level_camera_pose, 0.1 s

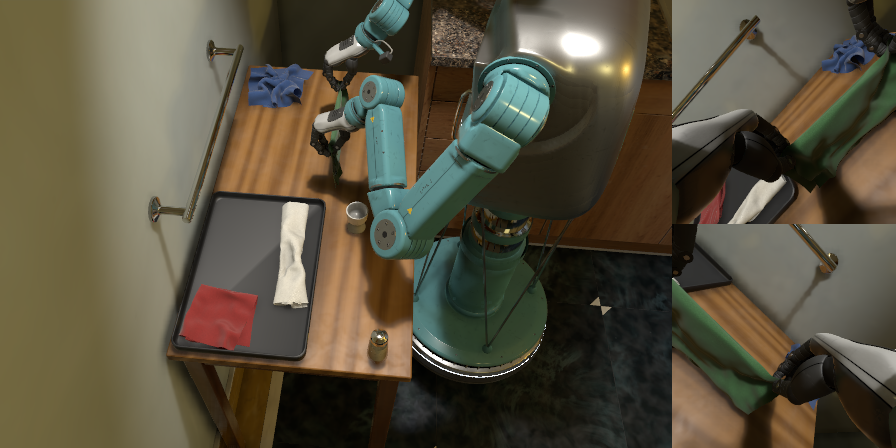R 11 979 1145, 0 100 0, -100 0 9, 0, tips 16 43 123, 22 56 125, 4 54 124. L -10 979 927, 0 100 0, 97 0 -23, 0, tips 16 -44 122, 21 -57 125, 4 -54 123. Base. Camera 1107, 0 81 59, 100 0 0
R503745536500600500400500509000t500500500i500500500m500500500 L498745482500600500597500477000t500500500i500500500m500500500 B500500500

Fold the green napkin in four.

R499747537500600501400500509000t502514495i499487495m500496498 L494747482500600500597500477000t500489495i499511496m500501500
